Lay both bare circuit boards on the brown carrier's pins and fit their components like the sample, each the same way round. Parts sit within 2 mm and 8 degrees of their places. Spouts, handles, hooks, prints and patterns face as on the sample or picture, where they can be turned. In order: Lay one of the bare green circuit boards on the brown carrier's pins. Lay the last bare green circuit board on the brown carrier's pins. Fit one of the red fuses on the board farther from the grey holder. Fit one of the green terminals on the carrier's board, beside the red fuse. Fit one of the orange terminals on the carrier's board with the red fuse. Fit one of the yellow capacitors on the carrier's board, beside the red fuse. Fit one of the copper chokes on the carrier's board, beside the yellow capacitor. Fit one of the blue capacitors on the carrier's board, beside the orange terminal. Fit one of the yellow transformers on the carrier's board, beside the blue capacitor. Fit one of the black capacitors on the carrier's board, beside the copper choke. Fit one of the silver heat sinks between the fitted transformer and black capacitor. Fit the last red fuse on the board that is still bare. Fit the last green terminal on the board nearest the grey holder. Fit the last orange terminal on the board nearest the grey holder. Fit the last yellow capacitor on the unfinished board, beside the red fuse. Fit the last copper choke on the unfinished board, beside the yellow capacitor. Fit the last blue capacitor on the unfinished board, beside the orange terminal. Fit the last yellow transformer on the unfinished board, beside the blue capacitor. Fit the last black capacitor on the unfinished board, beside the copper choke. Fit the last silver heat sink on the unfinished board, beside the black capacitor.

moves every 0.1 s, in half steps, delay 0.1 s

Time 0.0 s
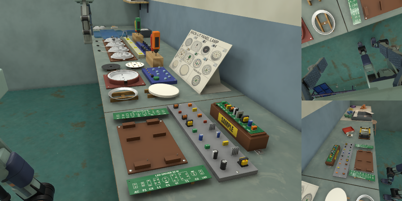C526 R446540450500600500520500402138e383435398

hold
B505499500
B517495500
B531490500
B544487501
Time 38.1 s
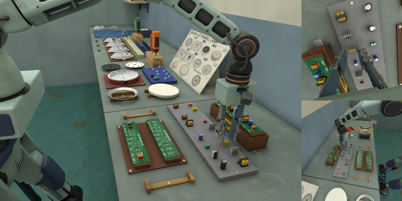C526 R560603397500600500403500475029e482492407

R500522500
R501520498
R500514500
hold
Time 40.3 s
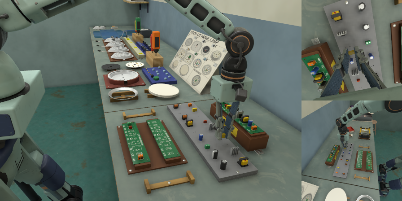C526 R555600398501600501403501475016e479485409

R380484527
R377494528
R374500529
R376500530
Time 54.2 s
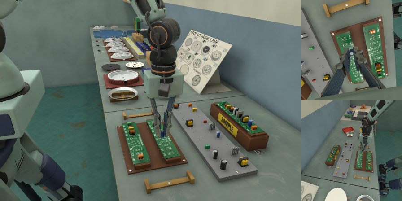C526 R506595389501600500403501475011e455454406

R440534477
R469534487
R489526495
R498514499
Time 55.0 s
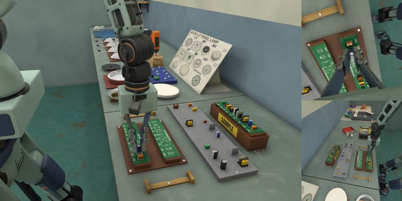C526 R491603384500600500403500475011e457454400

R502506501
R500512500
R500514500
R500510500
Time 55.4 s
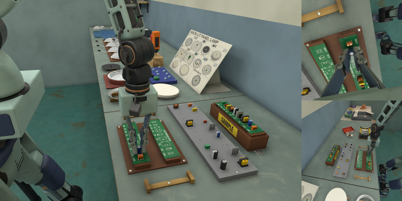C526 R491605384500600500403500475011e458455400

hold
R500502500
hold
R500502500500500500510
hold
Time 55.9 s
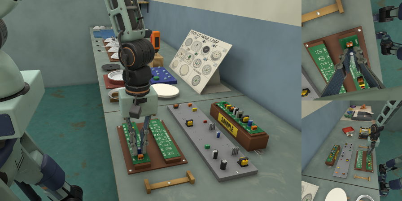C526 R491606384500600500403500475011e459455400

hold
hold
R500498500
R500488500
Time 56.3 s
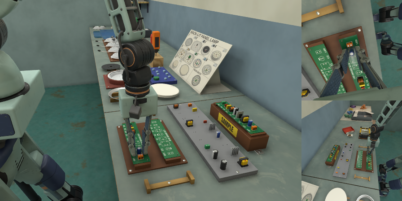C526 R491606384500600500403500475021e459455400

R502476501500500500515
R510466511
R523464523
R546474544
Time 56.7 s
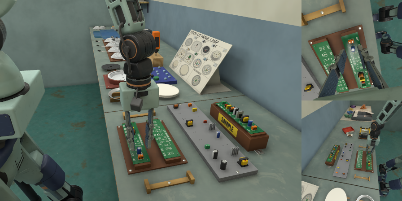C526 R493600385500600500403501475036e455453401

R569484562
R582494577
R587498581
R587500581
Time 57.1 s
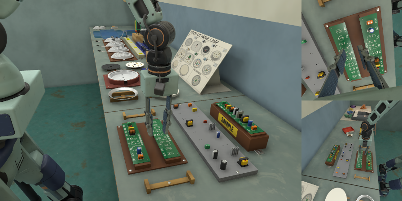C526 R508597400500600500403500475036e455456411

R587500581
R584502578e523554543
R577504570
R564508560
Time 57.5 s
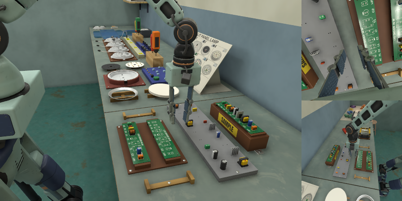C526 R526597417499600500403499475036e460468422

R548512545
R530516526
R515516511
R506510502
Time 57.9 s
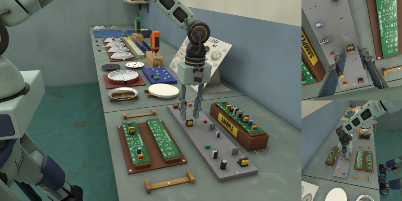C526 R535600426500600500403500475036e465477426

R500504500
hold
hold
R500514500
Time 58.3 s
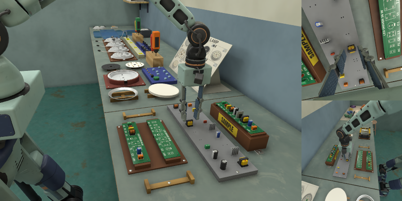C526 R535601426500600500403500475036e465478426

R500526500
R500528500
R500520500
R500510500
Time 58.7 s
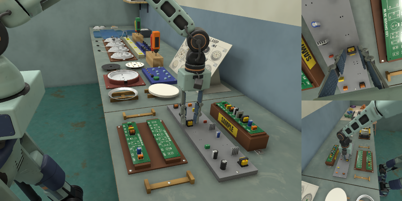C526 R535606426500600500403500475036e467480426

hold
R500500500
R500500500500500500479
hold
hold
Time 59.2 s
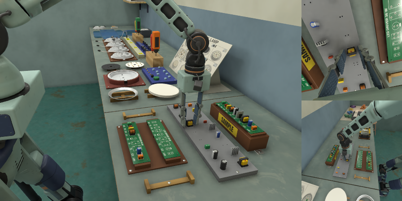C526 R535607426500600500403500475036e467481426

hold
hold
hold
hold
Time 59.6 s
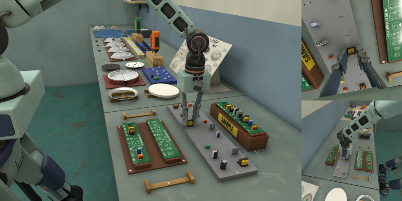C526 R535607426500600500403500475023e467481426

hold
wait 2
R500488500
R498474499500498500500
R488462493500496500500
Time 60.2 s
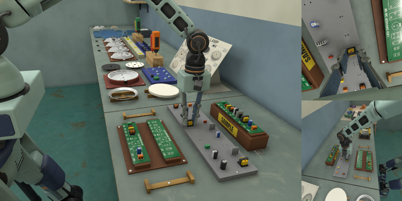C526 R535606426500600500403500475023e467480426

R478460484500490500500
R473466477500472500500
R466474472499452502500
R461482470499430502500
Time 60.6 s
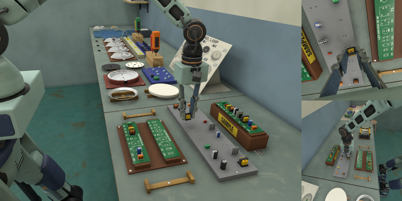C526 R531598423501600501406501465023e463472423

R458488471499412502500
R457492468500402500500
R457494468500398500500
R457496468500398500500
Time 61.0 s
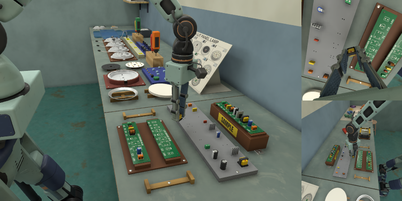C526 R522595416501600500445501417023e460462414

R457498468499398502500
R460500467499398502500
R458500467499396502500
R457500468499398502500
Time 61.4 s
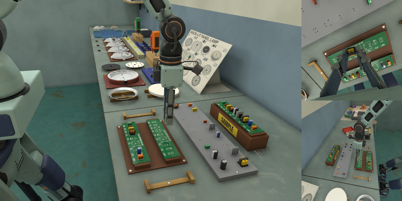C526 R513594409500600500518500402023e458456402

R457500468500400500500
R458500467500396500500
R458500467499398502500
R457502468499400502500
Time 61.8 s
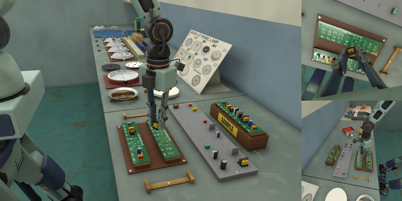C526 R504594402501600500582500443023e455451391

R459506469499406502500e490488463
R459508469500422500500e490490467
R459512469500440500500e495494472
R465522474500464500500e503502482
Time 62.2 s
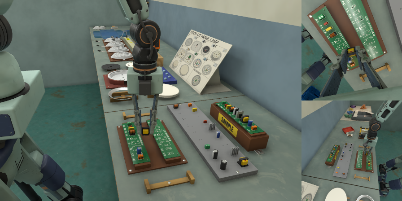C526 R495595395500600500600500508023e453448383

R475532483500484500500e517512492
R487532490e522514501
R495522496e517512505
R498512499e509508504
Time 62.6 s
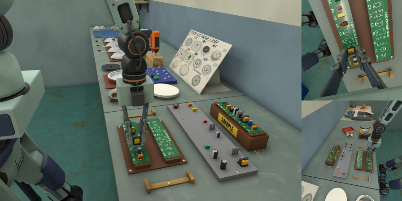C526 R489601391501600500597499525023e456450380

Re504504502
hold
hold
R502502501
R504506502
